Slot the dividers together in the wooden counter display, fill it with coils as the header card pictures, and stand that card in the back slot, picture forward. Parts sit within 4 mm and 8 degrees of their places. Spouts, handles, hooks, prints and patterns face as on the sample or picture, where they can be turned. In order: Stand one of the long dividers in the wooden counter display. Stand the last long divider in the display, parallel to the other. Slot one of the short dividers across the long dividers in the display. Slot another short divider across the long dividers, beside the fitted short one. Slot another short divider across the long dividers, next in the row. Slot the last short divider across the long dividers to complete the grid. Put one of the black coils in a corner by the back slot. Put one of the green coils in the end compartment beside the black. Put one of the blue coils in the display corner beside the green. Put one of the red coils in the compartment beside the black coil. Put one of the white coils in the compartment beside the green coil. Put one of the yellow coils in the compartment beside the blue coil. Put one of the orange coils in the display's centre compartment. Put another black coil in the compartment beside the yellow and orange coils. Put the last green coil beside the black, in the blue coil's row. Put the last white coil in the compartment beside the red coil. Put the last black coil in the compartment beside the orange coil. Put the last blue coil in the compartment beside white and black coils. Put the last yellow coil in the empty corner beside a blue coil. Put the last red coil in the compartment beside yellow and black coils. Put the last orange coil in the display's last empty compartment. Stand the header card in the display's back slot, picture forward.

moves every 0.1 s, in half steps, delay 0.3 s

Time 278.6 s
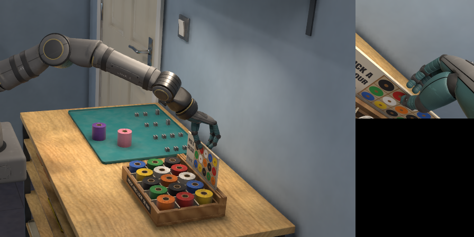C520 R528658639511599498595490529014t513526605i517552605m503553605e423599646

R474422486t500492500i500509501m500508500
R450422471t500487500i500514500m500513500
R417446452t500483500i500517500m500516500
R395476441t500484500i500515500m500515500
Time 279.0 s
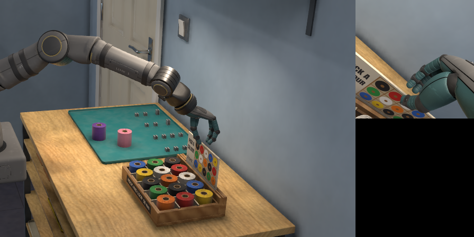C520 R527653639511599498595490529015t513525605i517553605m503553605e422597647

R381500434
R377510431
R375512431
R379512432
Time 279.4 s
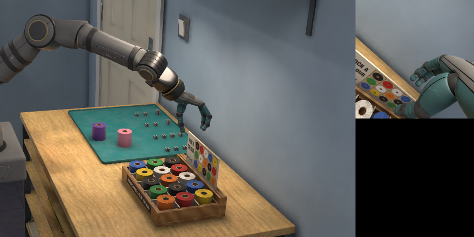C520 R515643632511599498595490529050t513508605i517571606m503571606e413585646

R395510441
R417508454
R450506473
R476502487
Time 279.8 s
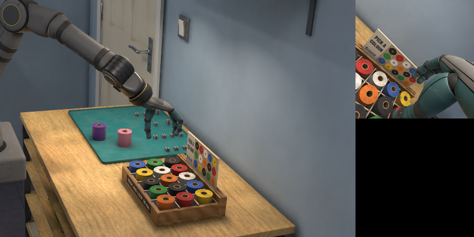C520 R495644621512599498595489529059t513503605i517575606m503575605e398575641

hold
hold
R502500500
hold
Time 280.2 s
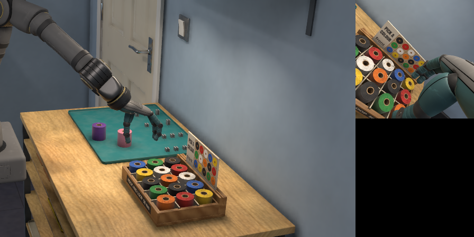C520 R484645615511599498595490529060t513503605i517575606m503575605e391571639

hold
hold
R502500500
hold
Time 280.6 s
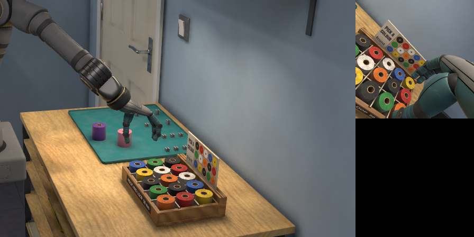C520 R484645614511599498595490529060t513503605i517575606m503575605e391572639

hold
hold
hold
hold
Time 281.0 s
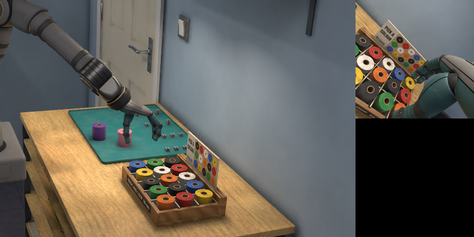C520 R484645614511599498595490529060t513503605i517575606m503575605e391572639

hold
hold
hold
hold
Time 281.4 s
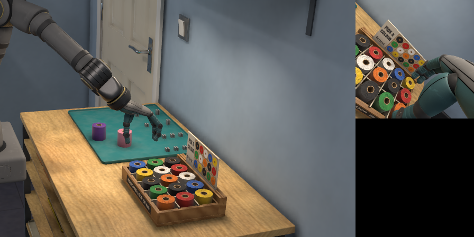C520 R484645614511599498595490529060t513503605i517575606m503575605e391572639

done
